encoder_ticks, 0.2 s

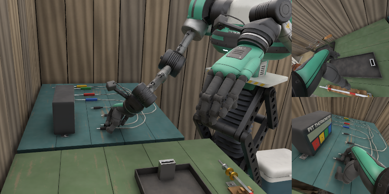R joints 41 -1 -39 54 -18 -106 154, 550 -177 11, 42 -21 -88, -46 -89 -1, 12, tips 17 28 106, 17 66 108, 7 43 74, -10 40 66, -22 39 59. L joints 39 34 -18 104 32 -93 22, 549 249 240, 0 0 -100, -100 0 0, 96, tips 15 12 123, 21 -106 124, 4 -106 125, -13 -107 122, -28 -104 102. Torso joints 359. Base. Camera 985 509 422, -63 -71 -33, -76 65 7
2515,2037,1599,2661,1846,837,3798,12,17,28,106,17,66,108,7,43,74,-10,40,66,-22,39,59,2496,2429,1849,3236,2413,986,2303,96,15,12,123,21,-106,124,4,-106,125,-13,-107,122,-28,-104,102,359,0,0,2048

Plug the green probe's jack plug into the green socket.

2492,2079,1590,2727,1851,853,3749,12,17,28,106,18,67,108,7,43,74,-10,40,66,-22,39,59,2496,2429,1848,3236,2412,986,2303,96,15,12,123,21,-106,124,4,-106,125,-13,-107,122,-28,-104,102,359,0,0,2048
